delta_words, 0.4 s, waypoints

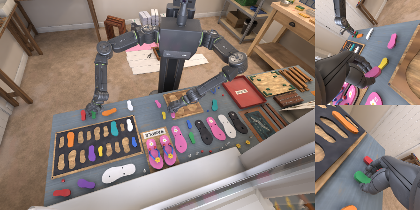R -404 920 566, 0 100 1, -98 0 -20, 21, tips 13 22 104, 20 55 105, 5 56 105, -8 34 55, -18 33 49. L 148 836 557, -1 99 -12, 100 0 -8, 18, tips 13 -24 105, 20 -54 105, 6 -55 106, -8 -35 52, -18 -34 46. Base. Camera 1678, 4 81 59, 100 -5 0

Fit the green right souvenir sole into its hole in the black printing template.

R up 28 close 16t500506499i500498500m500500500r500500498l500500498 L right 0 close 15t500495499i499502500m500502499r500500500l500500500 B500500500
